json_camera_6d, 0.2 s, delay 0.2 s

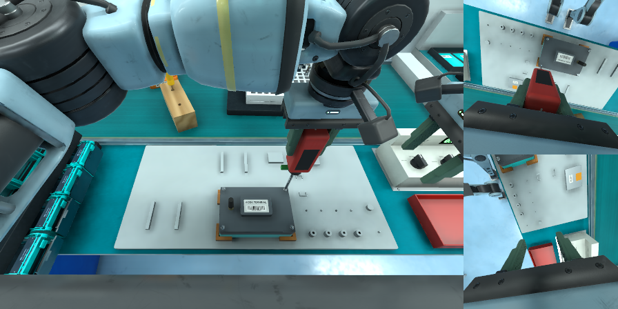R 333 10 355, 0 58 82, 2 -82 58, 60. L 133 -12 366, 0 59 81, -100 1 -1, 42. Base. Head 0 54. Camera 518, 0 -58 -81
{"right": {"position": [0.333, 0.010, 0.355], "rotation": [-1.000, -0.016, 0.017, 0.023, -0.816, 0.577], "gripper": 0.060}, "left": {"position": [0.133, -0.012, 0.366], "rotation": [0.012, 0.806, -0.591, -1.000, 0.009, -0.007], "gripper": 0.042}, "base": [0.000, 0.000, 0.000], "head": [0.001, 0.948]}

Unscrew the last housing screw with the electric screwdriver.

{"right": {"position": [0.333, 0.009, 0.356], "rotation": [-1.000, -0.016, 0.016, 0.023, -0.816, 0.578], "gripper": 0.060}, "left": {"position": [0.133, -0.008, 0.372], "rotation": [0.011, 0.803, -0.596, -1.000, 0.008, -0.008], "gripper": 0.032}, "base": [0.000, 0.000, 0.000], "head": [0.001, 0.948]}
